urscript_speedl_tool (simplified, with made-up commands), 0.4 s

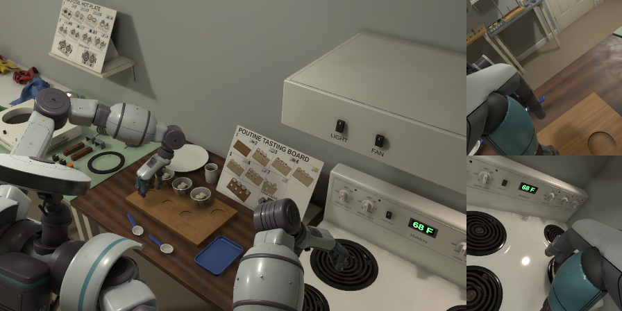R 200 922 783, 0 100 -1, 97 0 25, 119, tips 21 -14 152, 30 130 154, 6 130 155. L -343 1149 1375, -3 100 6, 74 -1 67, 29, tips 21 -24 153, 22 -92 155, 9 -54 93. Camera 1248, 0 58 81, 100 1 0

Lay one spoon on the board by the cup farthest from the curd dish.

right: speedl(in_tool([0.000, 0.000, 0.000, 0.00, 0.00, 0.00]), a=5)
right: rq_move(0)
right: set_thumb([0.000, 0.000, 0.000])
right: set_index([0.000, 0.000, 0.000])
right: set_middle([0.000, 0.000, 0.000])
left: speedl(in_tool([-0.144, -0.208, 0.050, -0.01, -0.10, 0.25]), a=5)
left: rq_move(191)
left: set_thumb([0.000, 0.000, 0.000])
left: set_index([0.000, 0.000, 0.000])
left: set_middle([0.000, 0.000, 0.000])
